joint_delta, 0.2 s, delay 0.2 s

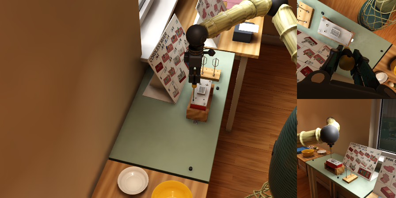R joints 112 55 84 119 -72 -95 -134, 609 -216 282, -3 0 -100, -31 95 1, 31. Torso joints 626. Base. Camera 286 888 1393, 31 -60 -74, -91 -42 -4

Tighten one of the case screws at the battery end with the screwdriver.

R501502499503501501501491 B500500500
